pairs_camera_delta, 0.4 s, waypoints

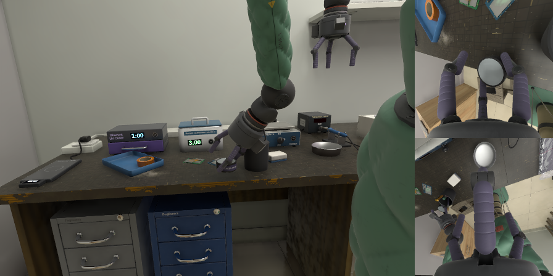R 391 -222 737, 5 97 23, 97 -10 21, 102. L 41 62 670, -50 69 52, 80 15 57, 68. Camera 272, -5 -97 -23

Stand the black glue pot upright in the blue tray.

R: position x=+0 y=+0 z=+0 rotation rx=+0.0 ry=+0.0 rz=-0.1 grip=+1 | L: position x=-127 y=-22 z=+52 rotation rx=-0.2 ry=-0.5 rz=-0.1 grip=-10
